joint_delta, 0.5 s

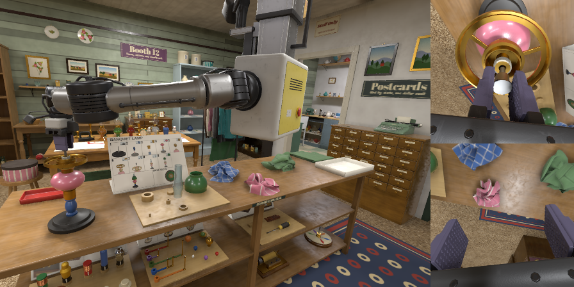R joints 164 76 -135 115 116 -109 37, 351 -435 587, 0 0 -100, 0 -100 0, 94. L joints 73 63 -74 76 82 -90 -131, 556 516 310, 0 1 -100, 59 -81 -1, 21. Torso joints 500. Base. Camera -319 811 524, 56 -80 -23, -81 -58 6

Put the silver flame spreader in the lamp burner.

L480495498493495524498495 B500500500
